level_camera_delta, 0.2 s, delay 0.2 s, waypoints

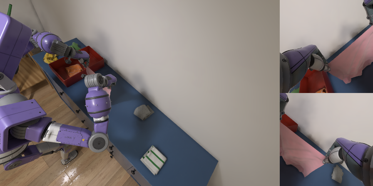R -77 744 506, 3 100 5, 57 -6 82, 0, tips 14 41 126, 16 54 126, 7 45 63, -10 43 56. L -251 748 665, 5 100 4, -77 7 -63, 0, tips 15 -40 126, 17 -52 126, 7 -45 63, -10 -43 56. Base. Camera 1000, 14 83 53, 99 -16 0

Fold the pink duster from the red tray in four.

R515515515503500502501t504527489i505473488m500500500r500499501 L515515515499499498500t502472489i504526488m500500501r500501501 B500500500
